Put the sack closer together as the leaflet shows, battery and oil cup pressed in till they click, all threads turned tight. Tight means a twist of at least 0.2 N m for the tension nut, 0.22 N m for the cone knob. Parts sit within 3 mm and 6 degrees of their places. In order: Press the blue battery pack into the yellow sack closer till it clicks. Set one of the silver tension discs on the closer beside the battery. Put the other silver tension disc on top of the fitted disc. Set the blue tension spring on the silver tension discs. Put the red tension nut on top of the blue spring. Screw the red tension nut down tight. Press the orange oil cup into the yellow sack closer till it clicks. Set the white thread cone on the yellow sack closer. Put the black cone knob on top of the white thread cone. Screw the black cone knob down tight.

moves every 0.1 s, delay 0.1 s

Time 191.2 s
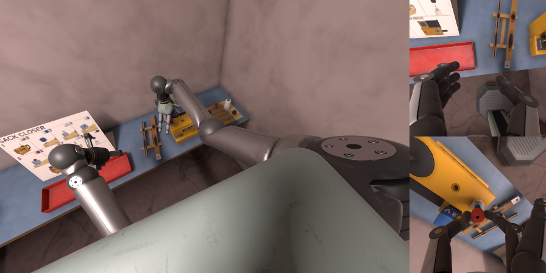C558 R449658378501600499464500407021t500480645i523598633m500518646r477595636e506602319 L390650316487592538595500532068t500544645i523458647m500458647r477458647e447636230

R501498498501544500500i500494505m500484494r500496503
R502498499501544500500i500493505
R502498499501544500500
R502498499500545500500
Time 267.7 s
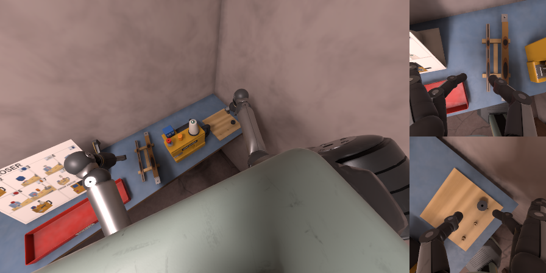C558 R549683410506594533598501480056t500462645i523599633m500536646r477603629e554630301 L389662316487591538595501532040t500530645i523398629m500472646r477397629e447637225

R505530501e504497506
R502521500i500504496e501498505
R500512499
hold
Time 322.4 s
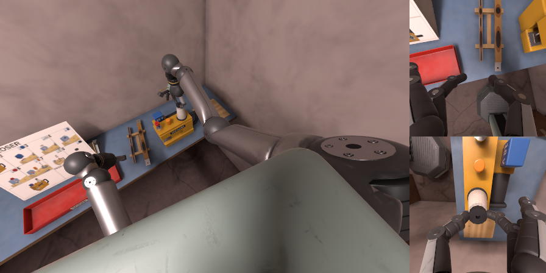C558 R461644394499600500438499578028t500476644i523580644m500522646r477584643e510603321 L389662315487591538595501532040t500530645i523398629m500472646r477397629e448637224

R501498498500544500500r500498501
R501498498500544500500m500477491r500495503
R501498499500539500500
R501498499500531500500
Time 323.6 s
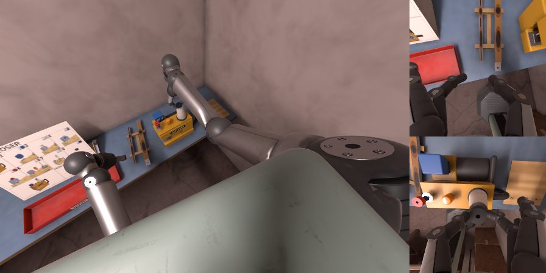C558 R461644394499600500577501564028t500477644i523579645m500522646r477579645e512604322 L389662315487591538595501532040t500530645i523398629m500472646r477397629e447637224

R501498498500526500500
R501498499500527500500
R501498499500527500500
R501498498500527500500
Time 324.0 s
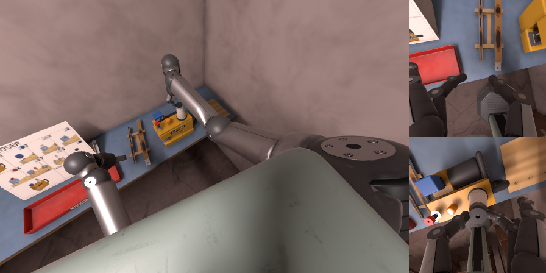C558 R461645395499600501596500529028t500477645i523579645m500522646r477579645e512603323 L389662315487591538595501532040t500530645i523398629m500472646r477397629e447637224

R501498499500526500500
R501498499499526500500
R501498498500527500500
R501498499500527500500
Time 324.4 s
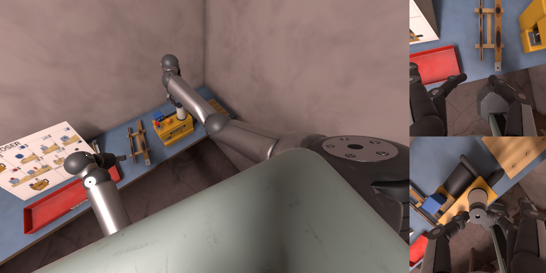C558 R461645395500600500599500488028t500476645i523579645m500522646r477579645e511601324 L389662315487591538595501532040t500530645i523398629m500472646r477397629e447637224

R501498499500522500500
R501498498500515500500
R501498499500510501500
R501499499500498500500
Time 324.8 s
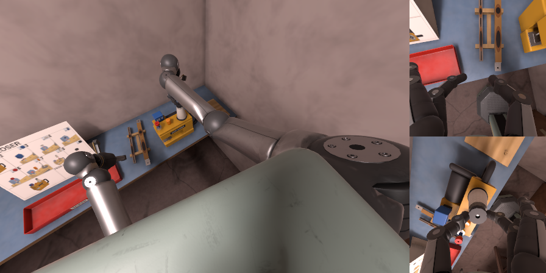C558 R461644395500600500591500458028t500476645i523579645m500522646r477579645e510599325 L389662315487591538595501532040t500530645i523398629m500472646r477397629e447637224

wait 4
Rt500510497m500482494r500501499
Rt500503499m500494498r500500499
Rt500499500m500501500r500500501
Rr500500501
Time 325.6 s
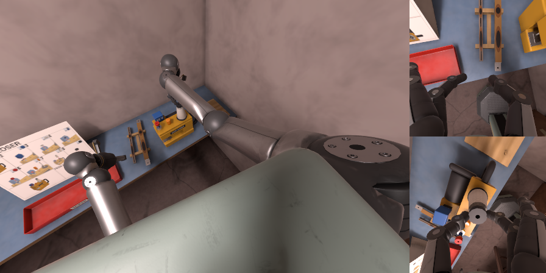C558 R461645395501600500592500460029t500476645i523579645m500522646r477579645e510599325 L389662316487591538595501532040t500530645i523398629m500472646r477397629e447637225

Rt500499500
Rt500499500m500501500r500498500
Rt500497500m500502500r500497501
Rt500493500i500508496m500507500r500508495
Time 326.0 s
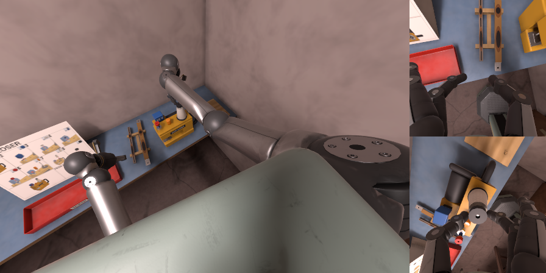C558 R461645395501600500591500459032t500474645i523579645m500524647r477577647e510599325 L389662316487591538595501532040t500530645i523398629m500472646r477397629e447637225

Rt500492500i500514492m500508500r500517490
Rt500494500i500514492m500506500r500526483
Rt500497500i500511492r500520487
Ri500509493
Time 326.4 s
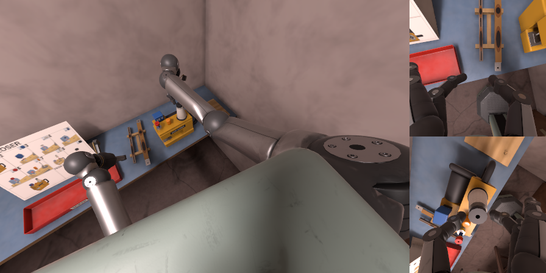C558 R461645395501600500591500459046t500468645i523591639m500531647r477586642e510599325 L389662316487591538595501532040t500530645i523398629m500472646r477397629e447637225

Ri500508493r500505496
Ri500507494r500505495
R501497498r500505496
R501492498
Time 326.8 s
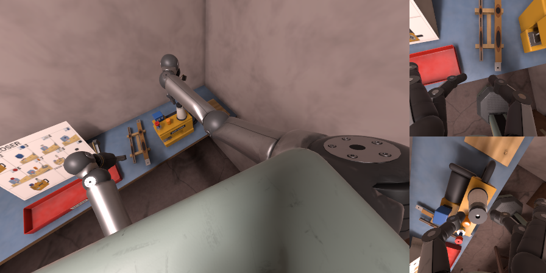C558 R461645395501600500591500459048t500467645i523600631m500532647r477598633e510599325 L389662316487591538595501532040t500530645i523398629m500472646r477397629e447637225

R501487499
R501485498501498501500
R501488496501496501500
R502501492501492502500
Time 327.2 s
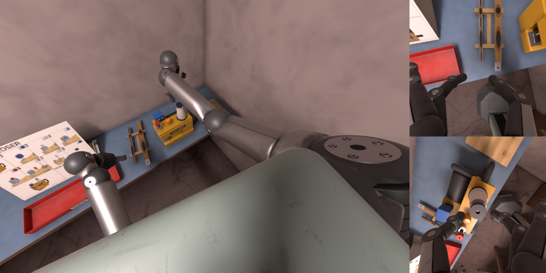C558 R461640395500600501592500461048t500467645i523602629m500532647r477602629e511598326 L389662315487591538595501532040t500530645i523398629m500472646r477397629e448637225

R503514487502489503500
R506522481503485504500
R511524478505481505500
R517524477506479505500
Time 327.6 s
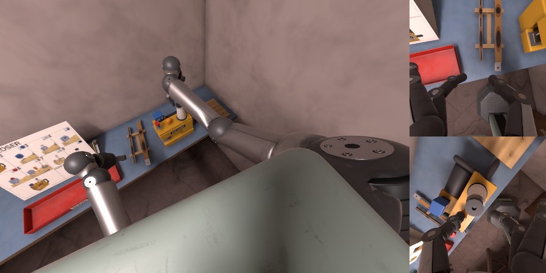C558 R462645390495600503597505476048t500467645i523602629m500532647r477602629e516607321 L389662315487592538595501532040t500530645i523398629m500472646r477397629e448637225

R521521478507479504500
R524517478508479504500
R527514479509478504500
R530511480510479503500
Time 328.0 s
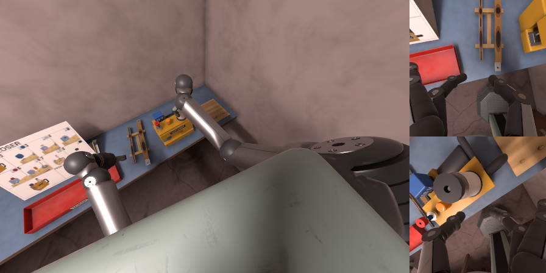C558 R470654380486598511599513509048t500467645i523602629m500532647r477602629e527623307 L389662316487591538595501532040t500530645i523398629m500472646r477397629e447637225

R532509480511480502500
R533508481512481501500
R533507481512481499500
R530506482511484498500
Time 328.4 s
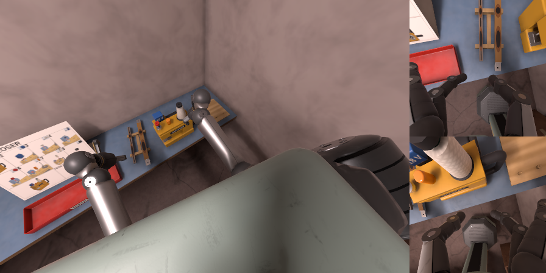C558 R484659372477595522590513542048t500467645i523602629m500532647r477602629e537634288 L389662316487591538595501532040t500530645i523398629m500472646r477397629e447637225

R526505484509488498500
R520505487506492498500
R513504491504495498500
R507503495502497499500
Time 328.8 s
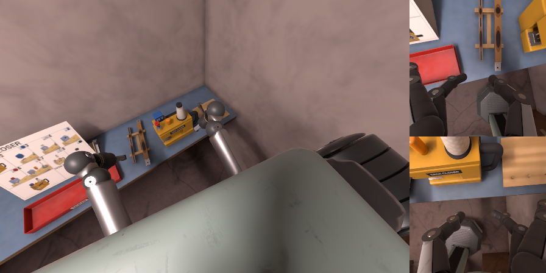C558 R495661366474592530580503560048t500467645i523602629m500532647r477602629e541637272 L389662316487591538595501532040t500530645i523398629m500472646r477397629e447637225

hold
R500499499
hold
hold
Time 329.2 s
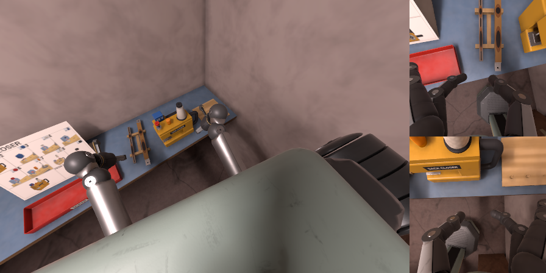C558 R497662365474592530578502562048t500467645i523602629m500532647r477602629e541637269 L389662316487591538595501532040t500530645i523398629m500472646r477397629e447637225

hold
hold
R499499500
R499500501
hold
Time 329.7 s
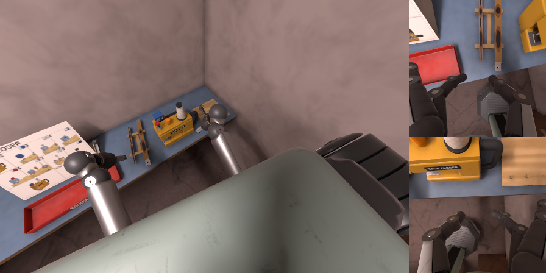C558 R497662365474592530579502562048t500467645i523602629m500532647r477602629e542637270 L389662316487591538595501532040t500530645i523398629m500472646r477397629e447637225

hold
hold
hold
hold
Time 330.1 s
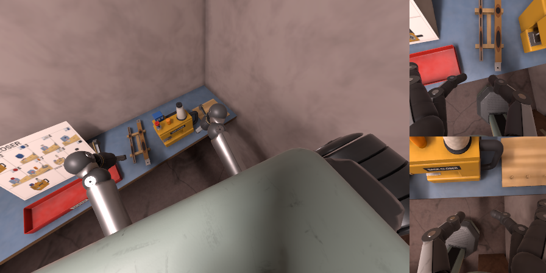C558 R496662365474592530579502562048t500467645i523602629m500532647r477602629e541637270 L389662316487591538595501532040t500530645i523398629m500472646r477397629e447637225

hold
hold
hold
hold
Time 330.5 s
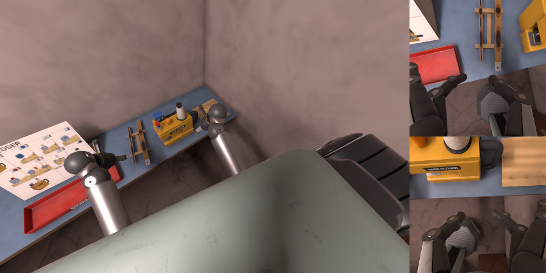C558 R496662365474592530579502562048t500467645i523602629m500532647r477602629e541637270 L389662316487591538595501532040t500530645i523398629m500472646r477397629e447637225

done
